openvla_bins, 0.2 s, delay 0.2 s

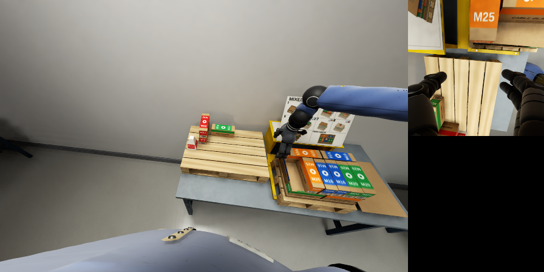R 438 59 852, 2 57 82, -12 82 -56, 119, tips 0 -76 177, 15 65 178, -15 66 178. Base. Camera 994, -1 -64 -76

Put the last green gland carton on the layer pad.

101 113 150 126 128 128 149 128 132 128 128 122 128 128 122 128 128 128 128
